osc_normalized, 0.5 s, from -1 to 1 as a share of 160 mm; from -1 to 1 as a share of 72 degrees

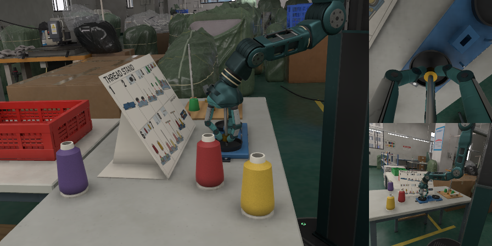R 393 -55 791, -1 -2 -100, -89 45 0, 18, tips 0 -17 152, 15 9 152, -15 9 152. Base. Camera 941 764 1145, -43 -85 -30, -88 47 -6

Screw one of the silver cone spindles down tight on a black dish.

[0.001, 0.011, -0.082, -0.010, -0.012, 0.000, 0.96, 0.000, 0.000, 0.000, 0.000, 0.000, 0.000, 0.000, 0.000, 0.000, 0.000, 0.000, 0.000]
